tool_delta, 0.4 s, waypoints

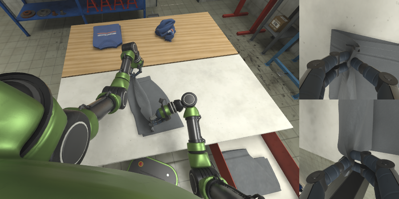R 20 717 262, -51 85 -15, 81 53 24, 0, tips 0 -3 144, 12 10 146, -12 8 146. L -118 770 649, -29 95 -10, 90 30 30, 0, tips 0 11 144, 12 -7 147, -12 -6 146. Base. Head 20 60. Camera 1664, 0 87 50, 100 0 0

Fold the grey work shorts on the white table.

R498548506506501500500t500528480i500475487m500476487 L499523508500500500499t500470482i500526485m500524487 B500499500
